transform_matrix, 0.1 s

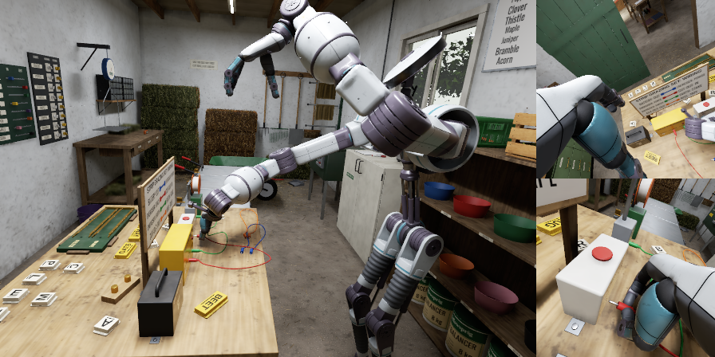R 846 -153 26, 25 -3 -97, -14 -99 0, 0, tips 24 44 133, 27 68 137, 8 56 79. L 697 138 655, 0 0 -100, -100 0 0, 119, tips 21 14 152, 30 -130 154, 6 -130 154. Base. Camera 867 1074 643, -23 -94 -26, -97 23 6
right matrix: 0.958 -0.139 0.250 0.846 -0.136 -0.990 -0.032 -0.153 0.252 -0.003 -0.968 0.026; gripper: 0.000; thumb: 0.024 0.044 0.133; index: 0.027 0.068 0.137; middle: 0.008 0.056 0.079
left matrix: 0.000 -1.000 0.001 0.697 -1.000 0.000 -0.003 0.138 0.003 -0.001 -1.000 0.655; gripper: 0.119; thumb: 0.021 0.014 0.152; index: 0.030 -0.130 0.154; middle: 0.006 -0.130 0.154
base: 0.000 0.000 0.000

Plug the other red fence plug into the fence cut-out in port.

right matrix: 0.958 -0.140 0.250 0.849 -0.136 -0.990 -0.032 -0.153 0.252 -0.003 -0.968 0.026; thumb: 0.029 0.072 0.116; index: 0.034 0.042 0.117; middle: 0.008 0.056 0.080
left matrix: 0.000 -1.000 0.001 0.698 -1.000 0.000 -0.003 0.138 0.003 -0.001 -1.000 0.655
